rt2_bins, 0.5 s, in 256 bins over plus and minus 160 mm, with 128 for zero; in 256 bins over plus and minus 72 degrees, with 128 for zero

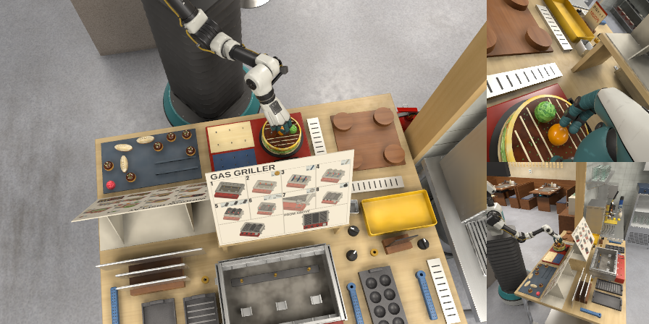R 615 -178 105, 0 0 -100, 99 -12 0, 37, tips 15 21 124, 24 73 125, 6 72 125, -10 40 66, -22 39 60. Base. Camera 1035 -771 1538, -27 26 -93, 73 68 -2

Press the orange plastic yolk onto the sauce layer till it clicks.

0 124 128 117 128 128 128 158 128 128 128 128 128 128 128 128 128 128 128 128 128 128 128 128 128 128
